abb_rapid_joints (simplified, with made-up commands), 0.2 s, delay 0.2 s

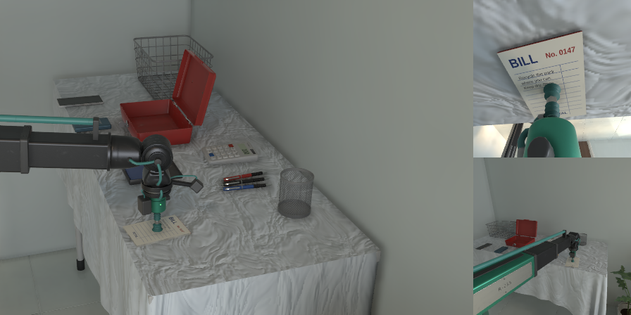R joints -33 86 146 142 0 -86 -19, 692 419 4, 0 0 -100, 79 -61 0, 0. Torso joints 524. Camera 1355 -732 815, -35 84 -43, 92 40 4
MoveAbsJ [-33.2,85.9,146.3,142.5,-0.1,-86.0,-19.1], v10, fine, tool0;
g_MoveTo 0.0;
Set_torso [523.6];

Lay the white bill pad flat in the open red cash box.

MoveAbsJ [-33.2,86.4,146.1,142.2,-0.1,-86.5,-19.1], v30, fine, tool0;
